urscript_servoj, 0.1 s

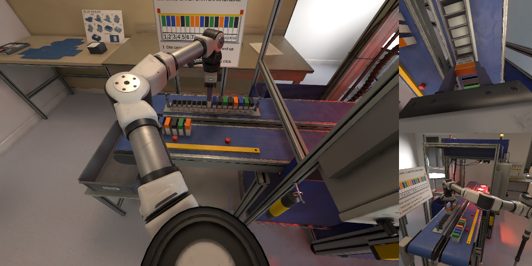R joints -39 106 92 74 74 93 -127, 842 9 987, -1 0 -100, 100 2 -1, 43. Torso joints 604. Base. Camera 248 6 1394, 66 5 -75, 8 -100 0
servoj([-0.6788, 1.8517, 1.5991, 1.2970, 1.2920, 1.6270, -2.2104])
rq_move(156)
set_torso([0.604])
set_base([0.000, 0.000, 0.0000])

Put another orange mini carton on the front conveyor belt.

servoj([-0.7196, 1.8901, 1.5658, 1.3406, 1.2596, 1.6547, -2.2224])
rq_move(169)
set_base([0.000, 0.000, 0.0001])
